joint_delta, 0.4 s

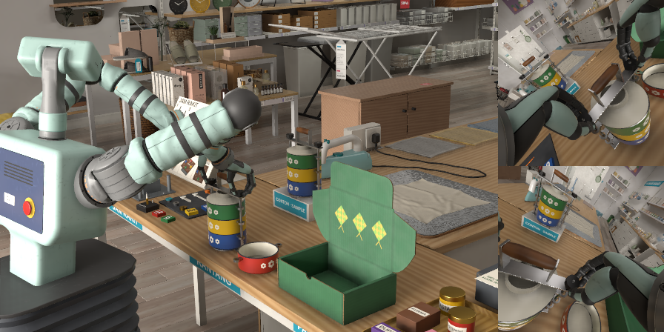R joints 121 67 -113 125 -142 78 -75, 505 -175 186, 11 18 -98, 87 -50 1, 14, tips 12 26 104, 18 56 106, 4 49 104. L joints 130 37 -123 99 91 -24 83, 534 -30 183, -9 -19 -98, -91 42 0, 16, tips 16 -24 104, 17 -52 105, 3 -53 104. Torso joints 221. Base. Camera -775 -1477 812, 68 67 -29, 69 -72 -4

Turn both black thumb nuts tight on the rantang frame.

R499498501498503496496486t502509498i500492498m500501500 L367557657441741427045485t497476490i500515494m500505499 B500500500
